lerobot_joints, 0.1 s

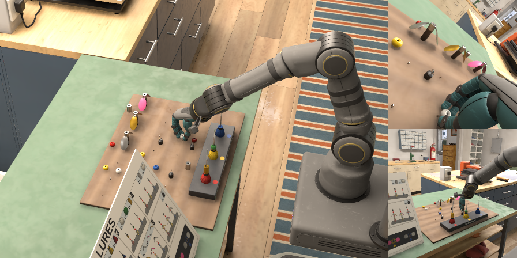R joints 4 13 8 116 -50 29 75, 512 -19 21, 0 0 -100, 86 -50 0, 7, tips 13 29 105, 20 49 106, 5 49 105. Torso joints 448. Base. Camera 215 1253 1232, 15 -72 -67, -97 -23 3
{"j1.pos": 3.8, "j2.pos": 12.8, "j3.pos": 8.3, "j4.pos": 116.0, "j5.pos": -50.5, "j6.pos": 28.5, "j7.pos": 74.5, "grip.pos": 9, "thumb_x.pos": 13.0, "thumb_y.pos": 29.3, "thumb_z.pos": 104.5, "index_x.pos": 19.9, "index_y.pos": 49.2, "index_z.pos": 105.5, "middle_x.pos": 5.0, "middle_y.pos": 49.2, "middle_z.pos": 105.1, "t1.pos": 447.5, "forward.pos": 0.0, "left.pos": 0.0, "turn_left.pos": 0.0}

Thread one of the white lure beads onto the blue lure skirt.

{"j1.pos": 4.8, "j2.pos": 10.5, "j3.pos": 9.3, "j4.pos": 115.5, "j5.pos": -46.7, "j6.pos": 30.6, "j7.pos": 70.5, "grip.pos": 0, "thumb_x.pos": 13.0, "thumb_y.pos": 34.9, "thumb_z.pos": 102.6, "index_x.pos": 19.3, "index_y.pos": 47.4, "index_z.pos": 104.7, "middle_x.pos": 5.0, "middle_y.pos": 46.9, "middle_z.pos": 104.0, "t1.pos": 447.5, "forward.pos": 0.1, "left.pos": 0.1, "turn_left.pos": 0.0}
